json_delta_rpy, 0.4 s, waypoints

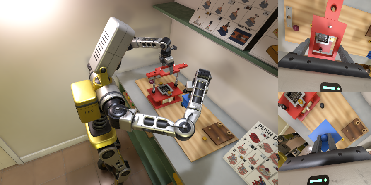R 518 -186 295, 15 27 -95, 86 -50 -1, 21. L 526 115 301, 21 0 -98, 1 -100 0, 92. Base. Camera -76 -742 987, 30 68 -66, 91 -41 0

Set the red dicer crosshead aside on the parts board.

{"right": {"position": {"x": -18.5, "y": -129.2, "z": 19.3}, "rotation": {"roll": 0.0, "pitch": -0.1, "yaw": 0.0}, "grip": 0.10}, "left": {"position": {"x": -8.4, "y": -99.3, "z": -10.8}, "rotation": {"roll": 0.0, "pitch": -0.1, "yaw": 0.0}, "grip": 0.74}}
